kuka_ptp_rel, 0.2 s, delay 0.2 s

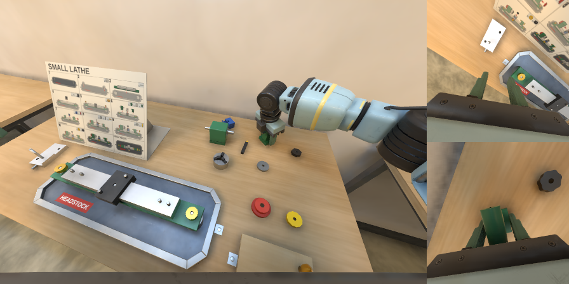R joints 116 28 -97 74 78 -88 115, 629 -227 16, 10 -23 -97, -92 -38 -1, 48. L joints 143 75 -100 78 94 -105 -170, 469 580 189, 1 0 -100, 12 -99 1, 42. Torso joints 397. Base. Head 0 46. Camera 198 0 441, 69 0 -72, 0 -100 0

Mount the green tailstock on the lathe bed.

R: PTP_REL {A1 1.08, A2 0.44, A3 0.89, A4 2.36, A5 0.81, A6 -1.39, A7 -1.79}
R: GRIP(37.8)
L: PTP_REL {A1 -0.03, A2 -0.05, A3 -0.02, A4 -0.06, A5 0.01, A6 0.02, A7 -0.01}
